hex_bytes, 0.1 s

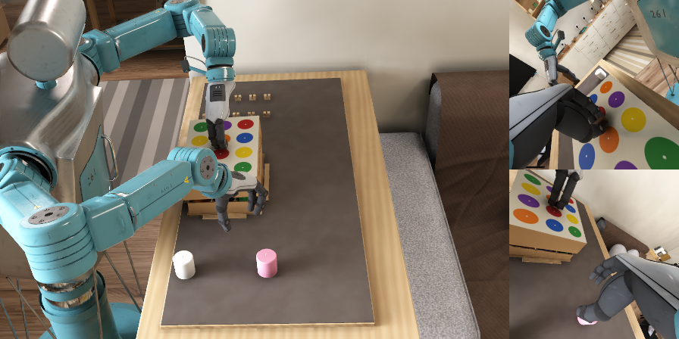R -84 868 944, 0 100 -1, 73 0 68, 55, tips 15 12 124, 24 82 125, 6 82 125. L -133 853 1181, 4 100 -2, 3 1 100, 6, tips 16 -34 124, 24 -55 126, 6 -55 125. Base. Camera 997, -4 62 78, 100 6 0

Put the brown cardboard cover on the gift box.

8008008008008008006C0800800800800800800800800800800800800800800800FFF800800800800800800800800800800800800
